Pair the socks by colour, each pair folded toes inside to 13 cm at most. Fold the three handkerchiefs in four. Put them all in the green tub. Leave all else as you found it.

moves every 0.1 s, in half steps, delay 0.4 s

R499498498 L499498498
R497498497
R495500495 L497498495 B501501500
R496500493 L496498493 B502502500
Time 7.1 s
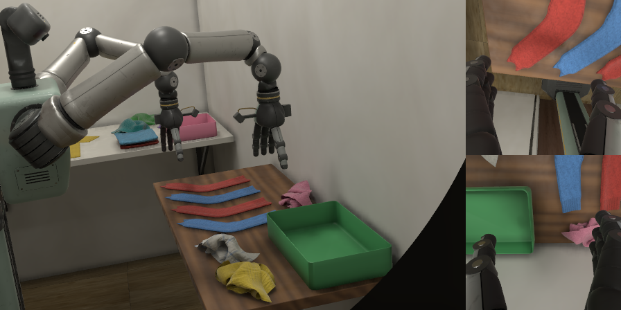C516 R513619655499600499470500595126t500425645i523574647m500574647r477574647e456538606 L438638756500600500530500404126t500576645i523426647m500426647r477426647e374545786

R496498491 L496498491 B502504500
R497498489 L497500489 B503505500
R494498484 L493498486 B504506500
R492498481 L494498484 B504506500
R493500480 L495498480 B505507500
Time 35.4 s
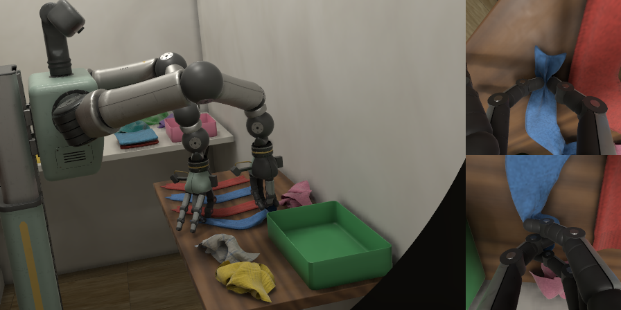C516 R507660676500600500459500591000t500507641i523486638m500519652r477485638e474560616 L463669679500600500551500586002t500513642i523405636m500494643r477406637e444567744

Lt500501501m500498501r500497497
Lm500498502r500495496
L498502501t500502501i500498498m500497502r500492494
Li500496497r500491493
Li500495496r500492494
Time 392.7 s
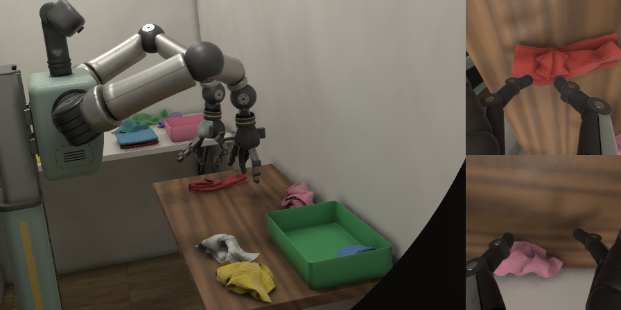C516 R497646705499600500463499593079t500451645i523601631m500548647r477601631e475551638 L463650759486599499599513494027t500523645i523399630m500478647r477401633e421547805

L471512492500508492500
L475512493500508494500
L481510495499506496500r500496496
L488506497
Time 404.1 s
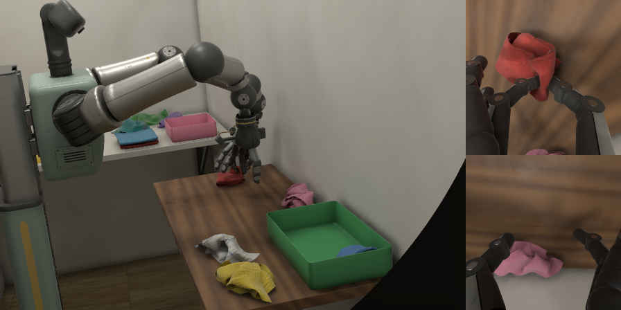C516 R497646705499600501463499593079t500451645i523601631m500548647r477601631e475551638 L490662766470594486581533549003t500513644i523422645m500491645r477422645e440566782

L502494501t500503500i500493494m500497500r500494495
L506494502t500505500m500495500
L505494503t500504500m500496500r500496496
L501496502r500498498
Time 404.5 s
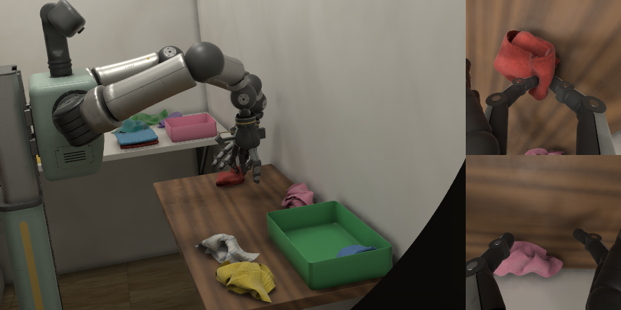C516 R497646705499600501463499593079t500451645i523601631m500548647r477601631e475551638 L491662766470594486581533549013t500516645i523403633m500485646r477402633e440566781

hold
Lr500497497
hold
hold
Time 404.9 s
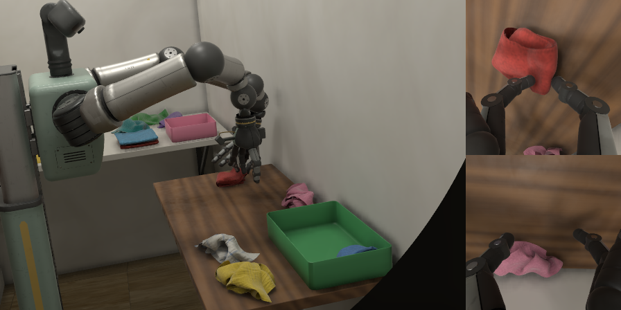C516 R497646705499600501463499593079t500451645i523601631m500548647r477601631e475551638 L493661767470594486581533549023t500521645i523398629m500480646r477399631e441566778

hold
hold
L494498500
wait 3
L498490499
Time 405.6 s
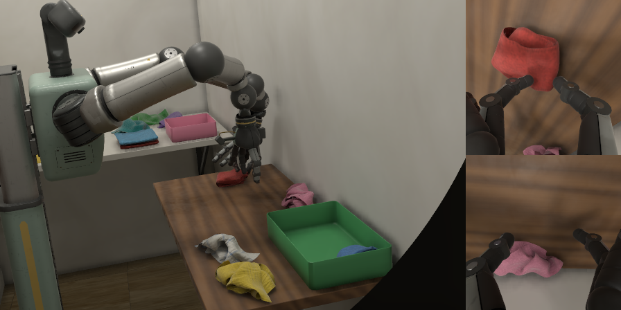C516 R497646705499600501463499593079t500451645i523601631m500548647r477601631e475551638 L493661767470594486581533549025t500522645i523398629m500479646r477399631e441566778

L501482502500502500500t500501500
L501476502501502498500
L499474502501502498500m500499500
L497472503501502496500
L497472503501502496500e497478497
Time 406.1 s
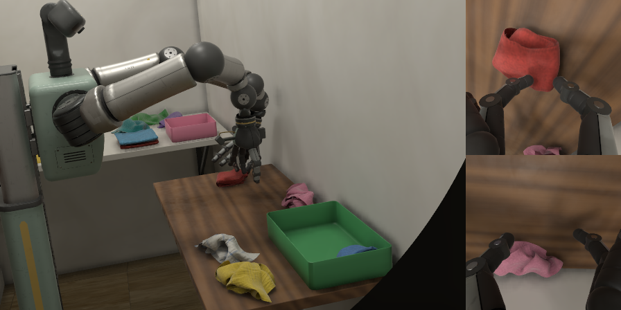C516 R497646705499600501463499593079t500451645i523601631m500548647r477601631e475551638 L493659767470594486581533549025t500522645i523398629m500479646r477399631e441565777

L495472505501504496500e490470506
L488472505504504493500
L476472512505502489500
Rt500499500m500501500 L460470520505502487500
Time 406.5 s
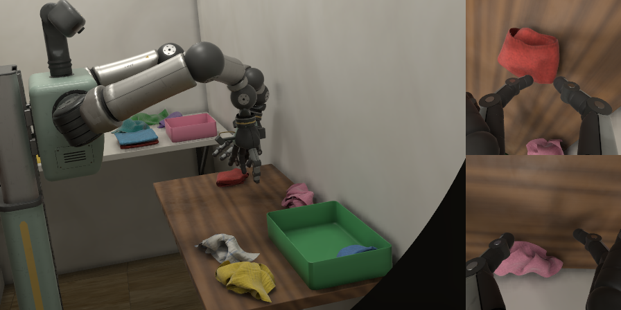C516 R497646705499600501463499593079t500451645i523601631m500548647r477601631e475551638 L494654768472595487582531548027t500523645i523398629m500478646r477399631e440561778

R497498503 L443472527506502485500
R495498505498502499500 L435474528506502485500m500501500
R493498511t500498500m500502500 L431480527506504485500
R493500519 L430486523506504485500
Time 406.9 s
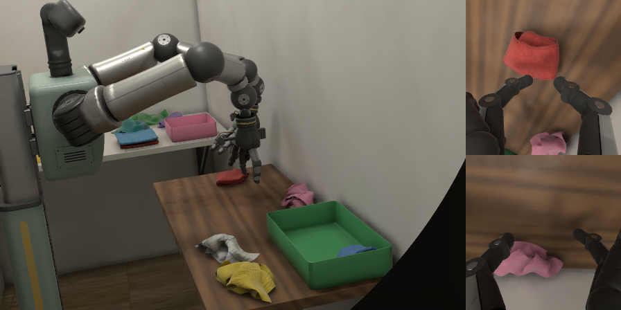C516 R497646705499600501463499593079t500451645i523601631m500548647r477601631e475551638 L491648770477597490585525546027t500523645i523398629m500478646r477399631e433552790

R491500529t500497500m500502500 L433492518504502491500
R487500536502502501500t500498500 L436496514503500495500t500499500r500498498
R485500544t500497500m500502500 L439500513r500497497e458492535
R484500547t500499500m500501500 L439498511501500498500
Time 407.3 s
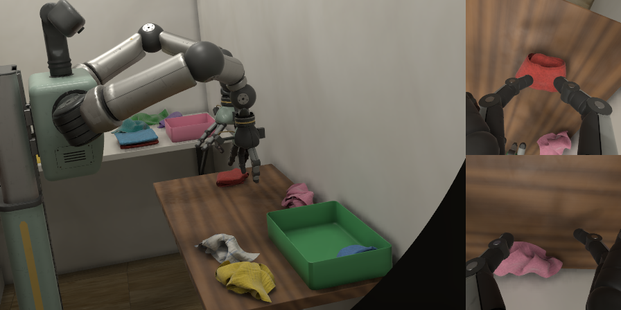C516 R497646707499600500464500593082t500450645i523601631m500549647r477601631e475551641 L478644776489599495588512545026t500523645i523398629m500479646r477399631e418546808

R482500553501502498500t500498500m500503500 L438498507501500496500
R479500557m500501500e491496560 L438498507503500497500
R479500558t500497500m500503500e488494563 L441498505502500499500
R481500557t500498500m500501500e488502561 L444498502502500499500m500501500
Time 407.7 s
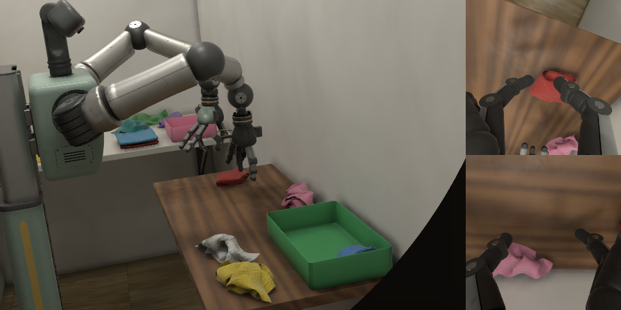C516 R494646715499600500465499594086t500447645i523601630m500551647r477601631e476552649 L464643779493600497589507545026t500523645i523398629m500479646r477400631e407545818

R482500555t500498500m500502500 L446500500501500498500
R482500555500502500500 L451500500501500498500
R481500551t500498500m500502500 L455498499502500499500
R482500547 L458498495502500499500
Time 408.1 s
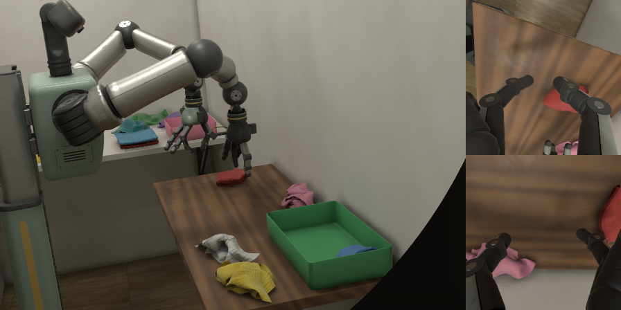C516 R490646728500600500466500594090t500445645i523601630m500553647r477601631e473551661 L451643781496600498589504545025t500522645i523398629m500479646r477400631e398545824

R486498540m500502500 L464498495
R490498532 L470498494501500498500
R493500519 L483498495
L492498498
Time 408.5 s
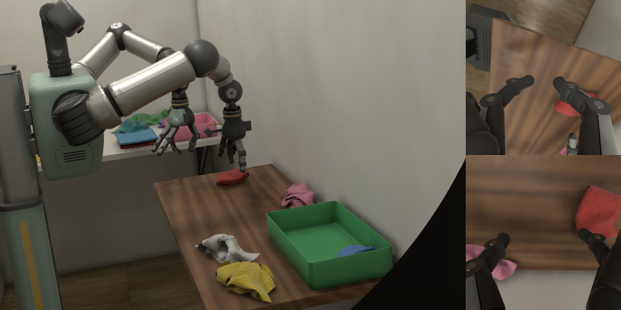C516 R487647740499600499467500594093t500444645i523601630m500554647r477601631e471553672 L441643781498600499589502545024t500522645i523398629m500480646r477400631e390546828

L499498498
hold
hold
hold
